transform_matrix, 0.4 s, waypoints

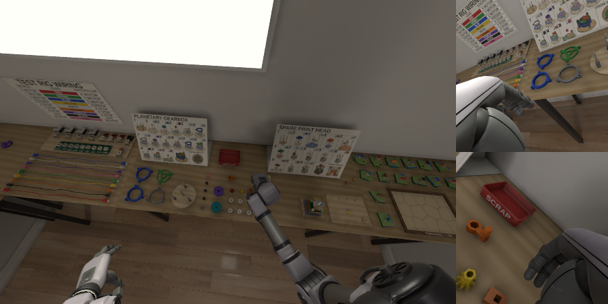R 424 -302 72, 0 0 -100, 92 -40 0, 34, tips 15 22 124, 23 71 125, 5 71 126, -11 40 66, -27 38 59. L 369 320 220, 0 0 -100, -100 0 0, 96, tips 15 12 123, 26 -105 124, 5 -106 125, -16 -106 122, -40 -102 103. Base. Head -28 58. Camera 221 -32 910, 47 -25 -85, -47 -88 0
right matrix: 0.397 0.918 -0.001 0.424 0.918 -0.397 0.001 -0.302 0.000 -0.002 -1.000 0.072; gripper: 0.034; thumb: 0.015 0.022 0.124; index: 0.023 0.071 0.125; middle: 0.005 0.071 0.126; ring: -0.011 0.040 0.066; little: -0.027 0.038 0.059
left matrix: 0.000 -1.000 0.001 0.369 -1.000 0.000 -0.002 0.320 0.002 -0.001 -1.000 0.220; gripper: 0.096; thumb: 0.015 0.012 0.123; index: 0.026 -0.105 0.124; middle: 0.005 -0.106 0.125; ring: -0.016 -0.106 0.122; little: -0.040 -0.102 0.103
base: 0.000 0.000 0.000
head: -0.488 1.013

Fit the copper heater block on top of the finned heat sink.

right matrix: 0.396 0.918 0.002 0.425 0.918 -0.396 0.005 -0.303 0.005 0.000 -1.000 0.073; middle: 0.005 0.072 0.126; ring: -0.012 0.040 0.065
left matrix: 0.000 -1.000 0.000 0.369 -1.000 0.000 0.000 0.320 0.000 0.000 -1.000 0.220
base: -0.004 0.001 0.028
head: -0.482 1.014
